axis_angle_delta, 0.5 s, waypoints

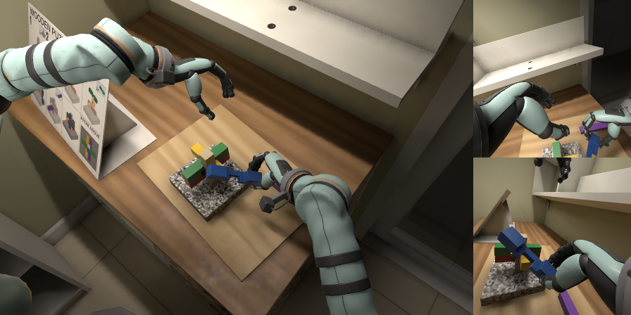R 538 93 881, -26 52 -81, 72 66 19, 19, tips 13 23 104, 18 54 105, 4 54 105. L 544 174 1050, 8 -50 -86, -99 -16 0, 46, tips 12 -10 105, 17 -69 105, 3 -68 105. Base. Camera 270 -147 1507, 38 40 -84, 66 -75 -6

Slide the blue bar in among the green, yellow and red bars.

right position: 1.2 0.5 4.0; rotation: 0.51 0.49 -0.71 29.8; gripper: 0.4; thumb: 0.1 1.5 -0.5; index: 0.0 -0.9 -0.3; middle: 0.0 -0.7 -0.2
left position: 0.0 0.0 0.0; gripper: 4.6; thumb: 0.0 0.0 0.0; index: 0.0 0.0 0.0; middle: 0.0 0.0 0.0
base: 0.0 0.0 0.0
